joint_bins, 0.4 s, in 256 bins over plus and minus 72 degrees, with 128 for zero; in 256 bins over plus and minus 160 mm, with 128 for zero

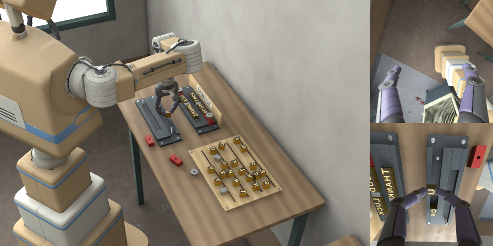R joints 88 27 -109 89 -70 -2 6, 405 -237 55, 0 0 -100, -82 57 0, 16, tips 0 -17 145, 0 16 146. L joints 136 40 -123 118 -74 29 -109, 347 299 276, 0 0 -100, 0 -100 0, 126, tips 0 75 146, 0 -74 147. Torso joints 545. Base. Camera -711 -996 1239, 63 38 -68, 52 -85 0

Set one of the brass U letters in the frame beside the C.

125 109 128 106 128 132 126 4 128 128 128 128 128 128 128 128 128 128 128 128 128 255 128 128 128 128 128 128 128 128 128 128
